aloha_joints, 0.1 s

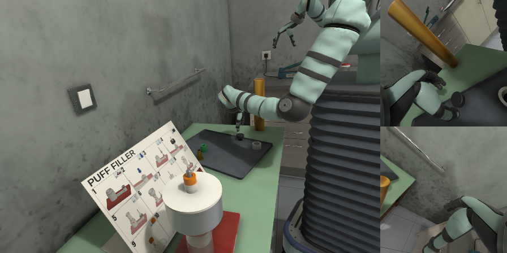R joints 41 64 -20 143 102 -129 112, 378 -224 398, 0 0 -100, 100 0 0, 81, tips 13 -10 103, 18 89 104, 3 90 105. L joints 18 20 -15 85 79 -87 -33, 433 152 81, 0 0 -100, -30 95 0, 56, tips 13 -5 104, 18 -74 105, 3 -74 105. Torso joints 317. Base. Camera -59 957 489, 66 -65 -38, -73 -67 -13
[0.315, 0.343, -0.267, 1.483, 1.381, -1.511, -0.581, 0.70, 0.013, -0.005, 0.104, 0.018, -0.074, 0.105, 0.003, -0.074, 0.105, 0.717, 1.109, -0.356, 2.497, 1.782, -2.255, 1.959, 1.00, 0.013, -0.010, 0.103, 0.018, 0.089, 0.104, 0.003, 0.090, 0.105, 0.317, 0.000, 0.000, 0.000]

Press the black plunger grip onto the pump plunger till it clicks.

[0.321, 0.319, -0.275, 1.449, 1.353, -1.476, -0.606, 0.70, 0.013, -0.005, 0.104, 0.018, -0.074, 0.105, 0.004, -0.073, 0.105, 0.717, 1.109, -0.356, 2.497, 1.782, -2.255, 1.960, 1.00, 0.013, -0.010, 0.103, 0.018, 0.089, 0.104, 0.003, 0.090, 0.105, 0.317, 0.000, 0.000, -0.001]
